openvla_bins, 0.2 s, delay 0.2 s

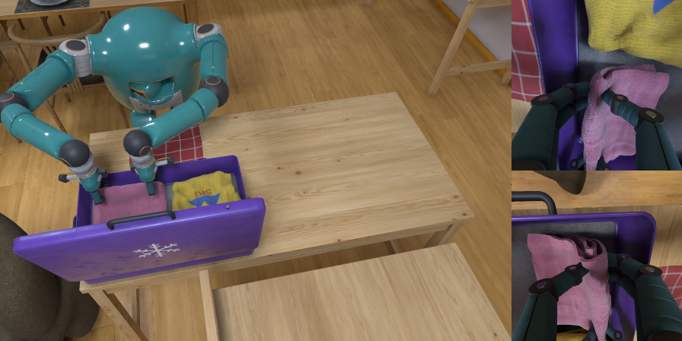R -477 70 1226, -4 49 87, -21 -86 47, 16, tips 0 -17 145, 12 15 146, -12 17 146. L -324 46 1247, -5 50 86, 21 85 -48, 15, tips 0 16 145, 12 -15 146, -12 -16 146. Base. Camera 1097, 1 -61 -79

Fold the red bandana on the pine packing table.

129 118 121 120 129 127 32 128 128 128 128 128 128 128 128 128 129 118 121 121 129 127 32 128 128 128 128 128 128 128 126 128 128 128 128
